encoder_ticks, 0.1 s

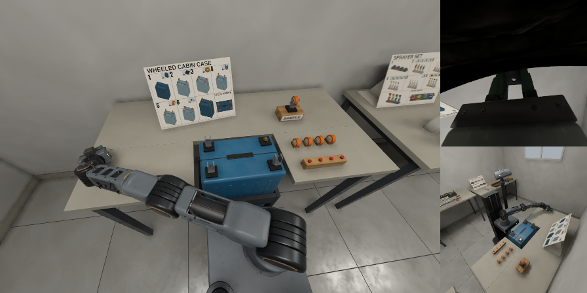R joints -66 79 28 -75 38 -91, 478 667 42, 83 40 -38, -43 90 0, 25. Torso joints 389. Base. Head -5 52. Camera 15 160 609, 61 -6 -79, -9 -100 0
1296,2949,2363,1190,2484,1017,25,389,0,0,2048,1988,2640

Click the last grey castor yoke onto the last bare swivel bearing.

1296,2950,2362,1191,2484,1017,0,389,0,0,2048,1987,2640
